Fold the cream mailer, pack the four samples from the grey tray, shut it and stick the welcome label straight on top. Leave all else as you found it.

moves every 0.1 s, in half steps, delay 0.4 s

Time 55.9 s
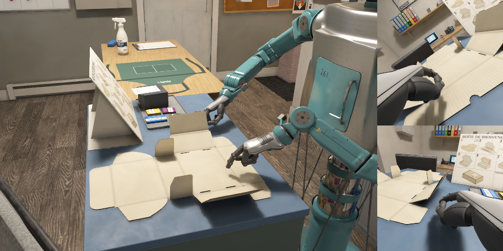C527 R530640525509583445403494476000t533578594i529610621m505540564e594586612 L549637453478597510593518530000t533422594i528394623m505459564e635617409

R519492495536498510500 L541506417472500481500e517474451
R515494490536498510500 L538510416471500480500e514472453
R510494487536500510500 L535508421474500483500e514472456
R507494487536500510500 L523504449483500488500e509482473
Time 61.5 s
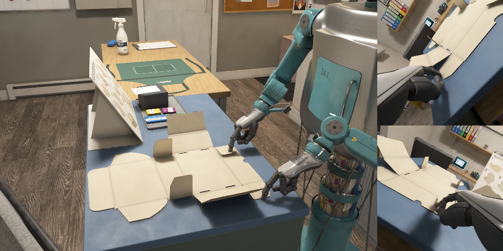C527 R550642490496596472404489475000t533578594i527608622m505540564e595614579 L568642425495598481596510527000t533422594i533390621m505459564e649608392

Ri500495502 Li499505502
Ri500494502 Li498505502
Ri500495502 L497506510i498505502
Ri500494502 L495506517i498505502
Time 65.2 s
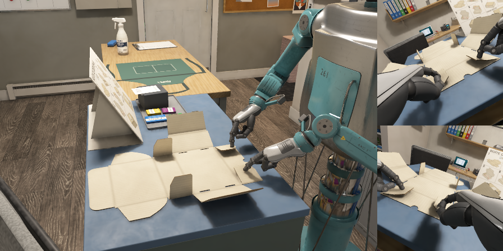C527 R549637494503590457403492476000t533578594i527595625m505540564e595609588 L560641456483594528595508531000t533422594i529390621m505459564e646615403

Ri500506499
Ri501506499
Ri501506498
R500498503i501506498
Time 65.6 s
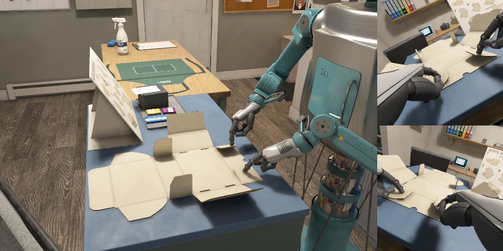C527 R549637494503590457403492476000t533578594i527598625m505540564e595609589 L560641456483595528595508531000t533422594i529390621m505459564e646615403

R496486518i501505498 L502498499503500500500i499501501
R490476533i501505498 L501490494507500502500
R486478544i500502499 L504478486517500505500
R484488548 L507468477519500505500i500501501
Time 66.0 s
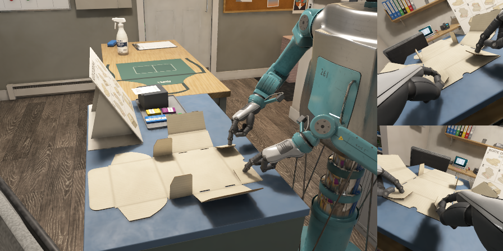C527 R549637494503590457403492476000t533578594i528605623m505540564e595609589 L560642456483595528595508531000t533422594i529390621m505459564e646615403

R486498547 L510466467512500503500
R488506543 L510470461i500501500
R489512537 L512478454i500500499
R488504533502498499500 L513486452
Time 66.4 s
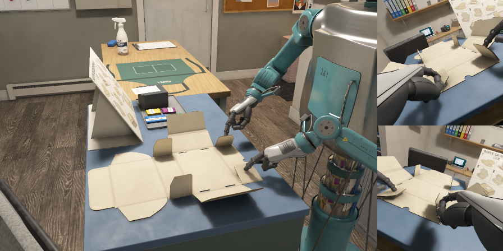C527 R547633501503590457403492476000t533578594i529610621m505540564e594605594 L560638454481592535595508531000t533422594i528390622m505459564e648614401

R473472534502492496500 L514496453
R460444534502484496500 L512506457e525464460
R456446522501476504500 L510512464
R460466504500470513500 L506504465500502500500
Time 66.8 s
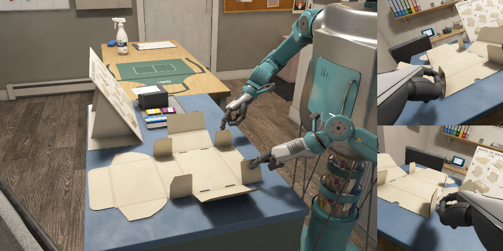C527 R544634510504590457403493476000t533578594i529610621m505540564e595596604 L563632444480590538595507531000t533422594i528391621m505459564e653607390

R465482492498468520500 L498470456499508493500
R467486488496470524500 L485434446499514488500
R469490486496470524500 L469424458491524489500
R470492485496470524500 L459434477485532494500
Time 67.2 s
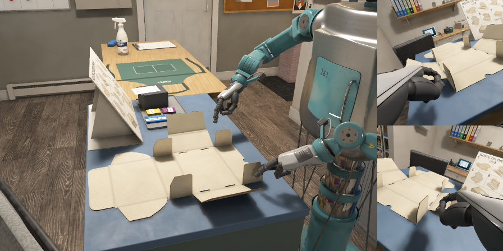C527 R536625515508591459409490461000t533578594i529610621m505540564e586584610 L565634437481590538595507531000t533422594i529390621m505459564e657600383

R473492485496470524500 L450448491483536498500
R473492485497470525500 L448456498483536501500
R478492485500472526500 L446464512481536502500
R483492485504474528500 L441474526482536504500
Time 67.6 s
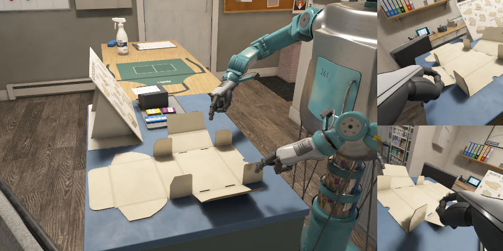C527 R530622512503591458420477444000t533578594i529610621m505540564e583582610 L561622429491593536598502518000t533422594i529390621m505459564e651590374

R492494486507476528500 L435486541482536504500
R497494487508478529500 L431494555485536504500
R502494486509480531500 L429498561485536504500
R504494486510480533500 L430498563485536504500
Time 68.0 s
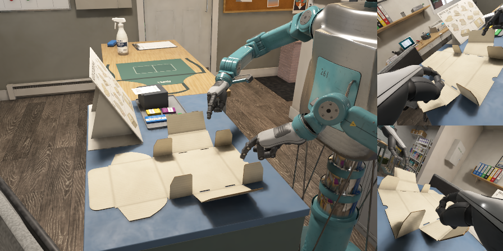C527 R525621509496590457439464430000t533578594i529610621m505540564e578579609 L551613429499597525600503492000t533422594i529390621m505459564e635587373

R510496487513482533500 L430498563485538504500
R510496487515484532500 L429498561485538504500
R513496487515486532500 L429500561484536505500
R514496489513486533500 L435500556487532506500
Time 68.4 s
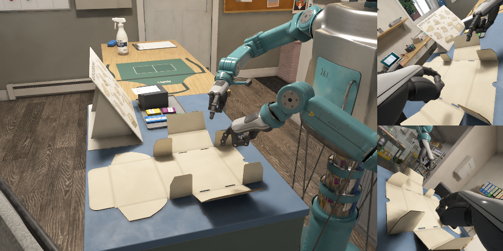C527 R524619506480590462462457418000t533578594i529610621m505540564e575579607 L535612441502599512593503463000t533422594i529390621m505459564e611588384

R517496489513486533500 L462500535492520503500
R518498488516488533500 L487498513
R517498486516488533500
R517498486516488533500
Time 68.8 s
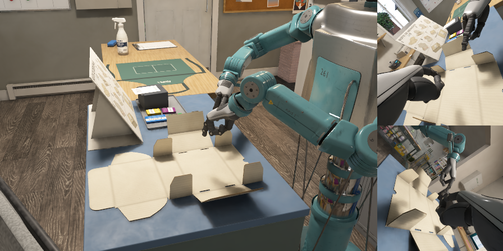C527 R525618504465588467479459411000t533578594i529610621m505540564e575580606 L522612452502600502582500442000t533422594i529390621m505459564e597585393

R517498489515488532500
R517498489515488532500
R517498489516488533500
R517498489516488533500
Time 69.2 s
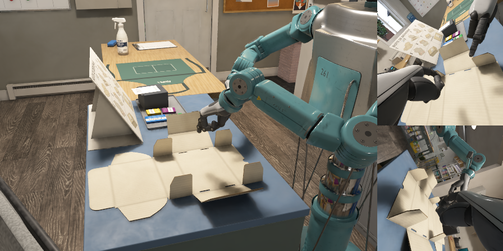C527 R528617502447581473497466406000t533578594i529610621m505540564e577583605 L519612455501600500578499437000t533422594i529390621m505459564e592583398

R517500489516488533500
R517500489516488533500
R515500490516488533500
R515500490514488530500
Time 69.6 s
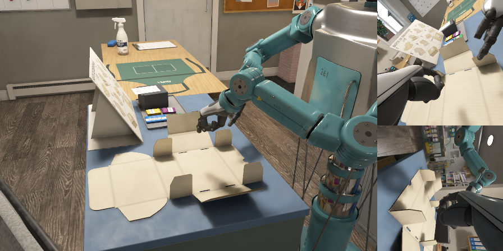C527 R531616499430568476513480403000t533578594i529610621m505540564e578587603 L519612455501600500578500438000t533422594i529390621m505459564e592583398

R509500495506492518500
R503500498502498506500
hold
R500500500
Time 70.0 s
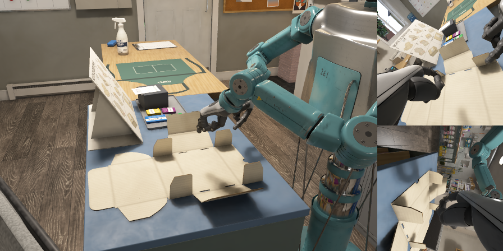C527 R534616497419554477523493403000t533578594i529610621m505540564e579589602 L519612455501600500578500438000t533422594i529390621m505459564e592583398

hold
Lt500502503m500501501
Lt499517517i498501501m500502514
Lt494542530i495502503m500487544
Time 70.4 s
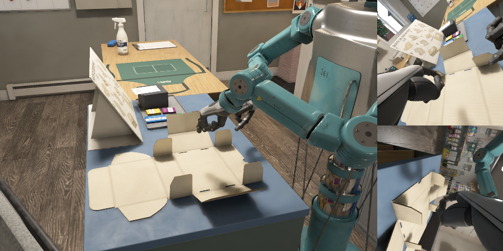C527 R534616497417550476526497403000t533578594i529610621m505540564e580590602 L519612455501600500578500438000t533422594i529390621m505459564e592583398

Lt489570527i493506504m499453557
Lt487566513i495504502m499442543
Lt488546500m499454517
Lt492526496m500477502
Lt496513497i500499500m500486500
